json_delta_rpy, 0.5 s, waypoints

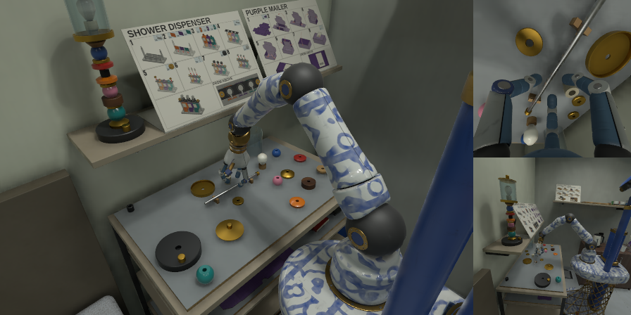R 601 -77 63, 17 -1 -98, 98 0 17, 38, tips 0 -27 146, 23 14 146, -23 14 147. Base. Camera -98 485 734, 65 -54 -54, -66 -75 -5

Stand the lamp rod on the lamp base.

{"arm": {"position": {"x": 2.8, "y": 4.2, "z": -24.1}, "rotation": {"roll": 0.0, "pitch": -0.1, "yaw": 0.0}, "index": {"index_x": 0.1, "index_y": 0.0, "index_z": -0.1}, "middle": {"middle_x": -0.5, "middle_y": -0.1, "middle_z": 0.0}}, "base": {"forward": 0.1, "left": 0.0, "turn_left": 0.0}}
